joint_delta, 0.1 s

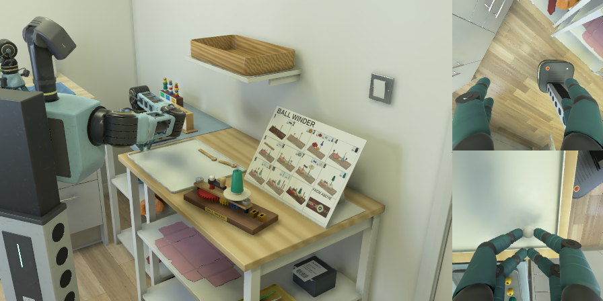R joints 75 12 -76 69 -108 94 94, 539 -30 849, 1 0 -100, -77 63 -1, 14, tips 18 -14 131, 19 16 131, -19 6 131, -19 -8 131. L joints 79 97 -48 128 -68 114 -54, 302 371 1045, 0 0 -100, 0 -100 0, 112, tips 19 66 131, 19 -66 131, -19 -66 131, -19 66 131. Torso joints 627. Base. Camera -1065 -976 1620, 86 31 -40, 34 -94 0

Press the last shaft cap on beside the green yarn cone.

R492670540708536555609486t500504499i500495498m500497498r500503499 L500501500500499500499500 B500500500
